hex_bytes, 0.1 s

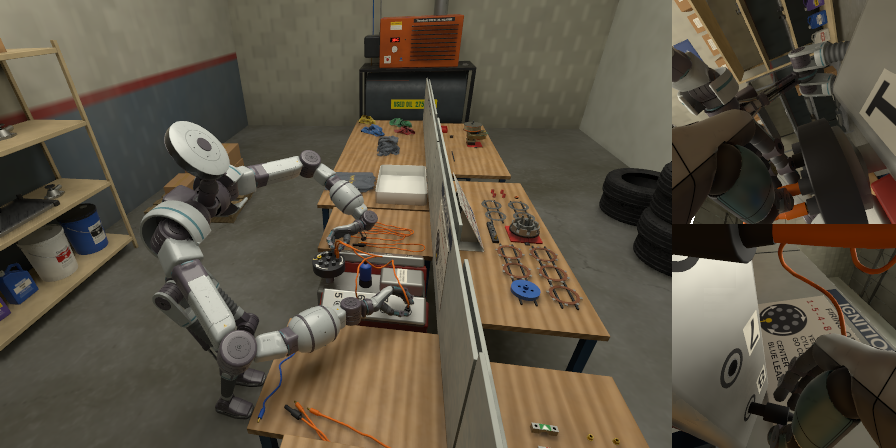R 245 1060 1073, 87 48 -12, 38 -50 78, 29, tips 22 33 153, 34 83 155, 9 82 154. L -37 983 1394, -22 17 -96, 97 18 -19, 4, tips 18 -47 152, 37 -69 155, 8 -73 157. Base. Camera 1148, -2 52 85, 100 4 0

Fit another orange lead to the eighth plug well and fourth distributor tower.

800800800800800800C3B7F88128008007F48008017EC7FF800800800800800800FFF800800800800800800800800800800800800
